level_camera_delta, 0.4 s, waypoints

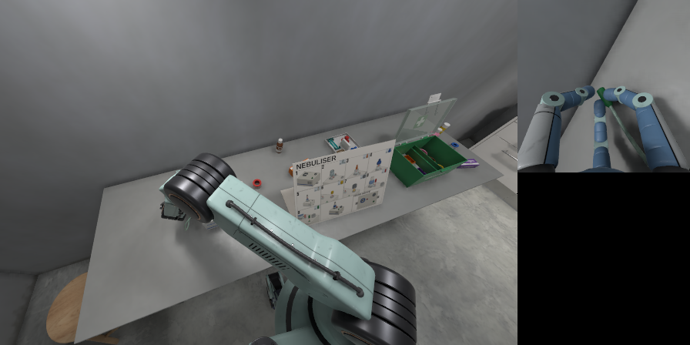R -356 695 443, -26 50 82, 16 86 -48, 15, tips 0 -24 146, 11 2 143, -11 -1 143. Base. Camera 730, 0 82 57, 100 0 0

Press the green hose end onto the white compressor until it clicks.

R541377489497512492485t500501500i484497491m516501492 B500500500
